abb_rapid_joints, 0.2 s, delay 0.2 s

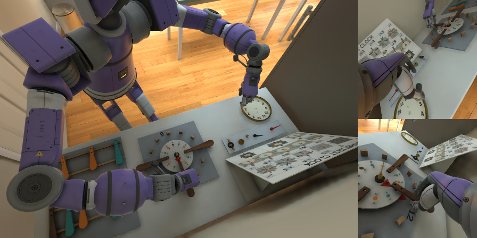R joints 99 48 -104 94 90 -31 -19, 506 -125 46, 0 0 -100, 49 87 0, 16, tips 15 32 124, 24 62 125, 6 64 125, -10 42 56. L joints 48 63 -24 97 90 -67 -41, 476 317 119, 0 0 -100, -59 81 0, 21, tips 17 -21 107, 17 -72 108, 6 -43 74, -10 -40 66. Torso joints 459. Base. Camera 540 -245 785, -29 38 -88, 76 65 3
T_ROB_R: MoveAbsJ [98.6,48.1,-103.7,94.4,90.2,-31.0,-19.2], vmax, fine, tool0;
T_ROB_R: g_MoveTo 16.5;
T_ROB_R: Set_thumb [14.9,31.6,124.3];
T_ROB_R: Set_index [23.7,62.2,125.3];
T_ROB_R: Set_middle [6.3,63.9,125.0];
T_ROB_R: Set_ring [-10.0,42.3,55.6];
T_ROB_L: MoveAbsJ [47.6,63.4,-23.9,96.6,89.8,-66.9,-41.3], vmax, fine, tool0;
T_ROB_L: g_MoveTo 21.4;
T_ROB_L: Set_thumb [16.9,-21.4,106.6];
T_ROB_L: Set_index [16.8,-72.2,107.9];
T_ROB_L: Set_middle [6.3,-43.3,73.8];
T_ROB_L: Set_ring [-10.1,-39.9,65.9];
Set_torso [459.2];
Set_base [0.0,0.0,0.0];

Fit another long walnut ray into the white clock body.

T_ROB_R: MoveAbsJ [97.5,47.6,-103.4,93.3,91.2,-30.7,-21.5], vmax, fine, tool0;
T_ROB_R: g_MoveTo 1.7;
T_ROB_R: Set_thumb [16.0,42.2,121.4];
T_ROB_R: Set_index [22.7,55.7,123.4];
T_ROB_R: Set_middle [6.0,58.4,123.1];
T_ROB_R: Set_ring [-9.9,42.3,55.6];
T_ROB_L: g_MoveTo 21.7;
T_ROB_L: Set_thumb [17.0,-20.7,106.6];
T_ROB_L: Set_index [16.8,-72.3,107.8];
T_ROB_L: Set_middle [6.3,-43.5,73.3];
T_ROB_L: Set_ring [-10.0,-39.9,66.0];
Set_base [0.1,0.0,0.0];
